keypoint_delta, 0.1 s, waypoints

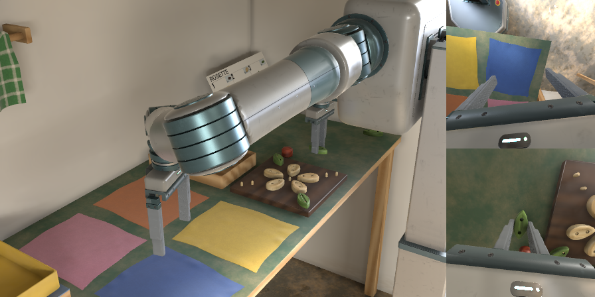R 327 840 1769, 0 100 1, -62 0 -78, 35. L -127 668 990, 0 100 0, -33 0 -94, 128. Base. Camera 890, -1 43 90, 100 2 0

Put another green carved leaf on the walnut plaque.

R476478481479500474524500527 L500500499498500501500500500 B500500500
